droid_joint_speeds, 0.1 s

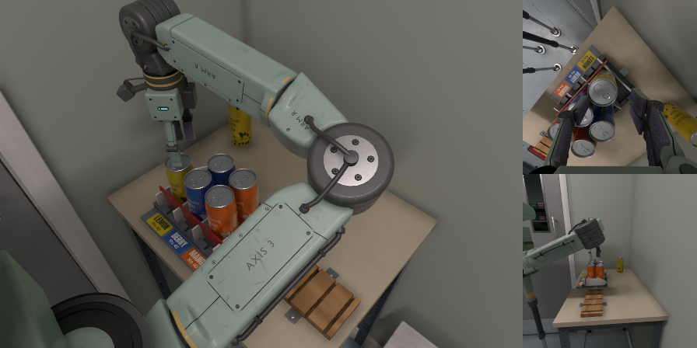R joints 9 111 -71 107 -64 100 -35, 509 329 171, 0 1 -100, 66 75 1, 66. Torso joints 577. Base. Camera 290 -186 645, 44 53 -72, 76 -65 -1

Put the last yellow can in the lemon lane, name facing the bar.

[-0.29, -0.03, -0.23, -0.81, -0.21, 0.15, -0.61, 0.45, 0.000, 0.000, 0.000, 0.00]
